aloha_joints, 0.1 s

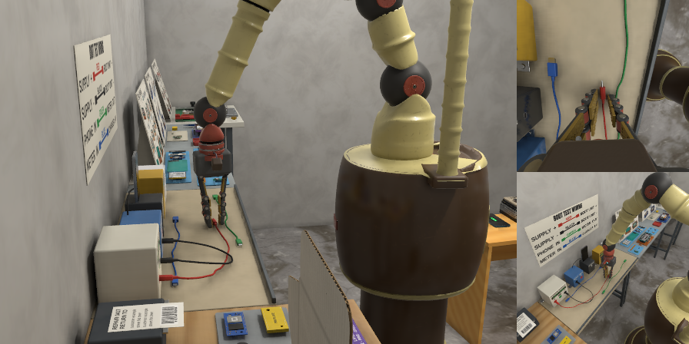R joints -6 21 36 99 1 25 80, 526 59 23, -1 0 -100, -96 -28 1, 20. Torso joints 253. Base. Camera 401 1433 538, 1 -96 -27, -100 -1 -1
[-0.113, 0.360, 0.627, 1.724, 0.011, 0.440, 1.393, 0.15, 0.253, 0.000, 0.000, 0.000]

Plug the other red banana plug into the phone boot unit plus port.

[-0.115, 0.365, 0.633, 1.723, 0.005, 0.424, 1.400, 0.19, 0.253, 0.000, 0.000, 0.000]
